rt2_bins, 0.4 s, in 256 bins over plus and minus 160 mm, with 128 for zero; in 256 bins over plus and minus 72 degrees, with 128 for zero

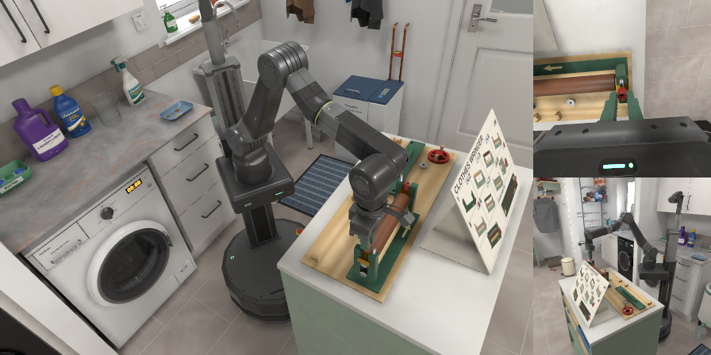R 651 146 194, 0 0 -100, 57 -82 0, 16. Base. Camera 1128 -175 937, -74 15 -66, 33 93 -15

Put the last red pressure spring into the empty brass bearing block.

0 128 128 111 128 128 128 255 128 128 128
